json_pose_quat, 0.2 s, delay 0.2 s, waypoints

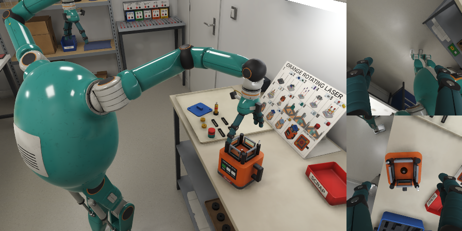R 248 -647 213, 0 0 -100, 95 -31 0, 126, tips 0 -79 143, 12 79 144, -12 79 144. L 300 300 391, 0 0 -100, 0 -100 0, 126, tips 0 75 145, 12 -74 147, -12 -74 147. Base. Camera -486 -869 772, 67 49 -55, 57 -82 -3
{"right": {"position": [0.248, -0.647, 0.213], "rotation": [0.001, -0.810, -0.587, 0.000], "gripper": 0.126, "thumb": [0.000, -0.079, 0.143], "index": [0.012, 0.079, 0.144], "middle": [-0.012, 0.079, 0.144]}, "left": {"position": [0.300, 0.300, 0.391], "rotation": [0.001, 1.000, 0.000, 0.000], "gripper": 0.126, "thumb": [0.000, 0.075, 0.145], "index": [0.012, -0.074, 0.147], "middle": [-0.012, -0.074, 0.147]}, "base": [0.000, 0.000, 0.000]}

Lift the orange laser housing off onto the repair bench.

{"right": {"position": [0.245, -0.652, 0.204], "rotation": [-0.004, -0.812, -0.584, 0.002], "thumb": [0.000, -0.080, 0.142]}, "left": {"rotation": [0.000, 1.000, 0.000, 0.000]}}
